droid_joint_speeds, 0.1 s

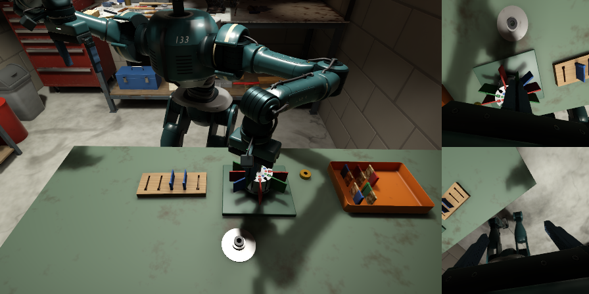R joints 123 43 -85 112 -57 106 -106, 344 -157 309, 0 0 -100, 0 -100 0, 110. L joints 95 77 -86 104 94 -98 20, 410 410 140, 0 0 -100, -13 -99 1, 3. Torso joints 340. Base. Camera 801 503 598, -67 -30 -67, -41 91 0

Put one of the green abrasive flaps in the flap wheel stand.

[0.00, 0.00, 0.00, 0.00, 0.00, 0.00, 0.00, 0.00, -0.03, 0.01, -0.01, 0.01, -0.01, 0.03, 0.00, 1.00, 0.000, 0.000, 0.000, 0.00]
